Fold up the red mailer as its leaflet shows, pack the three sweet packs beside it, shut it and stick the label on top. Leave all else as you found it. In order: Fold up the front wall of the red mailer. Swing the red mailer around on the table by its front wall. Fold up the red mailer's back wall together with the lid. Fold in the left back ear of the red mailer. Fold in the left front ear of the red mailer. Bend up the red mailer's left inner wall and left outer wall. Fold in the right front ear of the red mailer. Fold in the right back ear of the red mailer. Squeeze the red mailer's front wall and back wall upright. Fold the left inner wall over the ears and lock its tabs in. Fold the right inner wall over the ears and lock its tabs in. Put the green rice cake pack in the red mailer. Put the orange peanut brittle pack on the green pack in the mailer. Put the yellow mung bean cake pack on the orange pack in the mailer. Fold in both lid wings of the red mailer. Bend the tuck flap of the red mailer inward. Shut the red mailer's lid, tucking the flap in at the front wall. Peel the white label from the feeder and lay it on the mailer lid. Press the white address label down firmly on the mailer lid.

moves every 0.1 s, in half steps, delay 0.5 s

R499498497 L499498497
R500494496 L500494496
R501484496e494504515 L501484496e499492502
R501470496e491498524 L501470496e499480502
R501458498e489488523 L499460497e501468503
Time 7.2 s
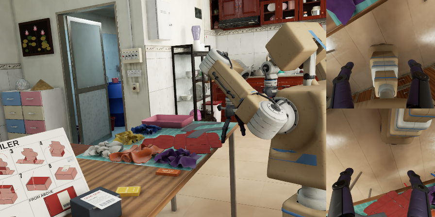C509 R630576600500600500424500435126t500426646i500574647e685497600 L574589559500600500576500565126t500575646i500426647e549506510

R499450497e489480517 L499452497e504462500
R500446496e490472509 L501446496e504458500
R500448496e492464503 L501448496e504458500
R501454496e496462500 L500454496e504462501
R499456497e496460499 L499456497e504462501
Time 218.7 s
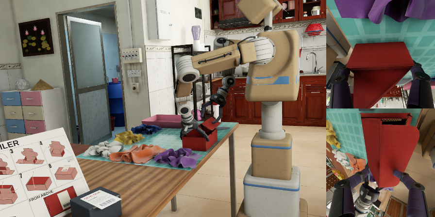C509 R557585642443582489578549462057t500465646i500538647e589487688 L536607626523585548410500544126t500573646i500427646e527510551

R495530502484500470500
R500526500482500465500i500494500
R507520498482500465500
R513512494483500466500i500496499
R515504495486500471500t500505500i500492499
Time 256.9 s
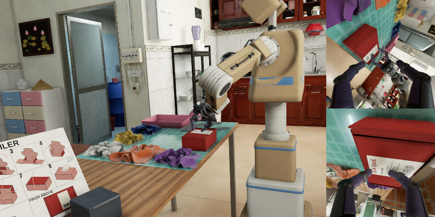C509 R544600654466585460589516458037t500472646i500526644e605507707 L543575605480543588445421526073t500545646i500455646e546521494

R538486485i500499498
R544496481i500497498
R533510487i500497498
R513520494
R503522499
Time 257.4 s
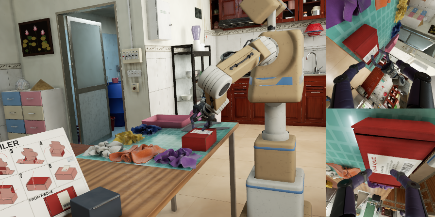C509 R546597653465585461589517458043t500472646i500531649e606504709 L543575605480544588444421526073t500545646i500455646e546521493

R502520501
R503516503
hold
Ri500503502
Ri500504503
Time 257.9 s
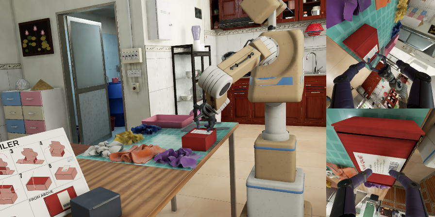C509 R552600650465585461589517458039t500472646i500527646e607507710 L543575605480544588444421526073t500545646i500455646e546521493

Ri500505503
Ri500505504
Ri500506504
hold
Ri500506504
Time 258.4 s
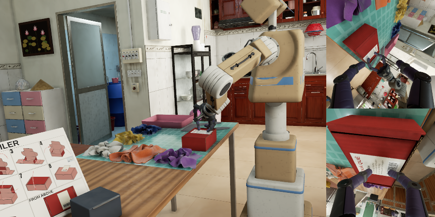C509 R552601650466585460589516458037t500472646i500525644e607507710 L543575605480543588445421526073t500545646i500455646e546521494

Ri500507504
L501498503
Ri500508504
hold
Ri500509504
hold
Ri500509504
R502500505i500510505
R500476504
R506454513t500490500i500521502 L502496501
R512440528i500513498
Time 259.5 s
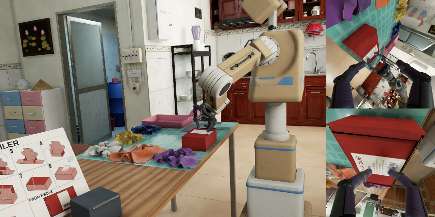C509 R552600650466585460589516458038t500472646i500526646e607507710 L543575605480543588445421526073t500545646i500455646e546521494

R521440556i500503497e536448540
R528446582i500496497
R532448600i500495498 L504498501
R535450608
R536450606
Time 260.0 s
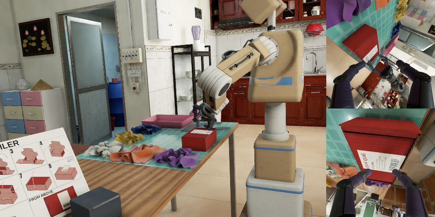C509 R553592653465585461589517458061t500465646i500543650e610501714 L543575605480543588444421526073t500545646i500455646e546521494

R534448606
R531454596e568486529
R526462581e551490518
R519472555
R509486525
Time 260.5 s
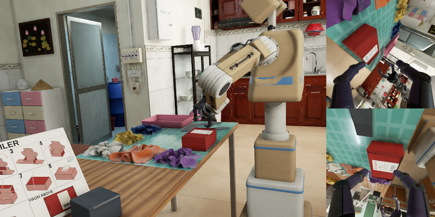C509 R561579679464585461589518458060t500462646i500538647e629490727 L543575605480543588444421527073t500545646i500455646e546521494

hold
R501498498
hold
hold
hold
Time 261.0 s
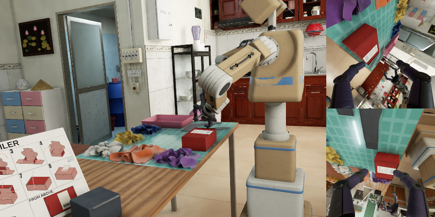C509 R566571696465585461589518458060t500462646i500538646e642487732 L543575606480544588445421527073t500545646i500455646e546521494

hold
hold
hold
hold
hold
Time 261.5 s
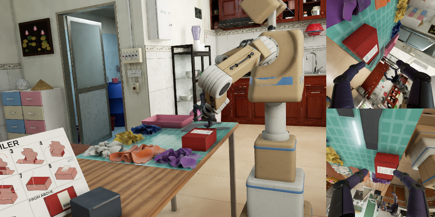C509 R566571696465585461589517458060t500462646i500538646e641487732 L543575605480544588445421527073t500545646i500455646e546521494

hold
hold
hold
hold
hold
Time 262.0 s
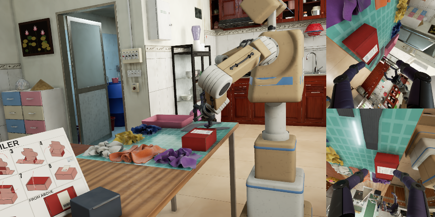C509 R566571696465585461589518458060t500462646i500538646e641487732 L543575605480544588445421527073t500545646i500455646e546521494

done
